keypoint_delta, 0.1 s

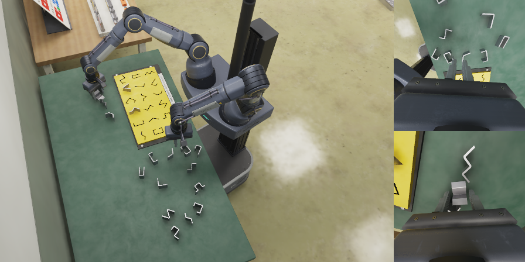R -444 1438 1143, 1 100 0, -61 0 -79, 46. L -7 1285 762, 0 100 0, -99 0 -17, 13. Base. Camera 1457, 5 84 54, 100 -6 0

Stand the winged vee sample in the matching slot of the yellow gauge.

R500500500476501469525500532 B500500500
